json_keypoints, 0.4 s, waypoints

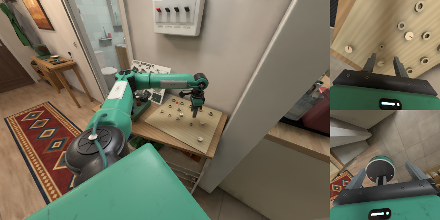R 551 -186 250, 0 0 -100, 0 -100 0, 110. L 567 367 106, 0 -1 -100, 63 78 0, 48. Base. Head 52 40. Camera 108 68 565, 47 60 -64, 79 -62 0
{"right": {"points": [551.1, -186.1, 370.1, 550.9, -121.4, 249.9, 551.0, -251.4, 250.2]}, "left": {"points": [567.0, 367.5, 226.4, 588.9, 393.3, 106.3, 545.9, 340.2, 106.5]}, "base": [0.0, 0.0, 0.000], "head": [0.906, 0.697]}

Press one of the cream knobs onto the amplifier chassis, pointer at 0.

{"right": {"points": [551.4, -186.9, 369.7, 551.3, -122.0, 249.6, 551.3, -252.0, 249.7]}, "left": {"points": [616.8, 314.4, 190.1, 633.0, 344.8, 70.2, 602.1, 283.9, 70.0]}, "base": [0.0, -0.1, -0.001]}
